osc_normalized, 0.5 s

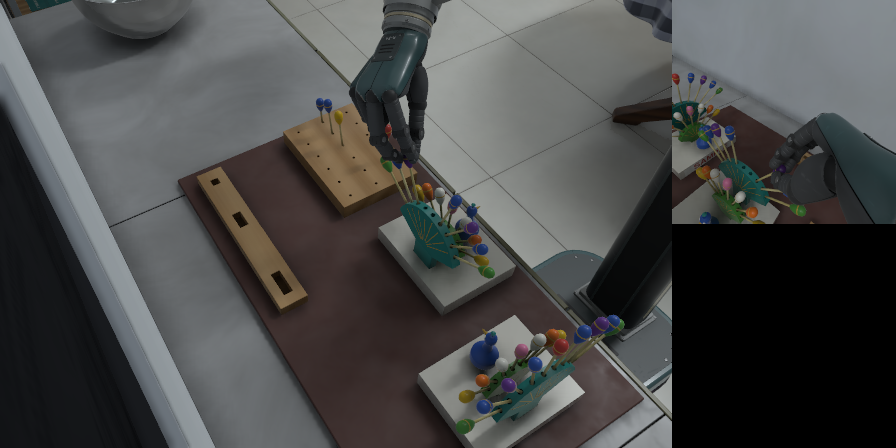R 555 -101 1057, 5 50 -86, 94 28 22, 1, tips 15 38 124, 24 52 125, 5 56 125, -10 43 56, -22 42 51. Base. Camera 905 301 1585, -32 -52 -79, -85 53 0

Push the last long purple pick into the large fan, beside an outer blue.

[-0.002, -0.005, -0.007, 0.005, -0.003, -0.001, 1.00, -0.010, -0.001, 0.003, 0.000, 0.000, 0.000, 0.000, 0.000, 0.000, 0.000, 0.000, 0.000, 0.000, 0.000, 0.000, 0.000, 0.000, 0.000]
